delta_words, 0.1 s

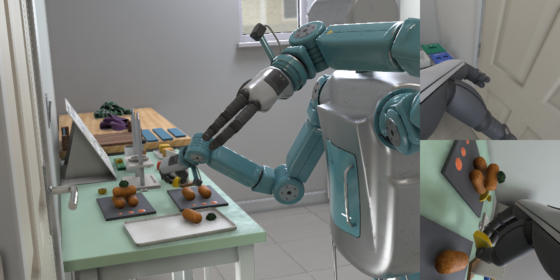R -128 460 1691, 10 68 73, -97 -11 23, 19, tips 15 29 125, 22 64 126, 4 63 125. L 3 159 881, -75 65 13, 14 -3 99, 96, tips 15 12 123, 21 -106 124, 4 -106 125. Base. Camera 537, -1 20 98, 100 5 0

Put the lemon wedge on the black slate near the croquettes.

R right 5 up 1 away 18 cw 9 close 15t501505499i500495499 L right 0
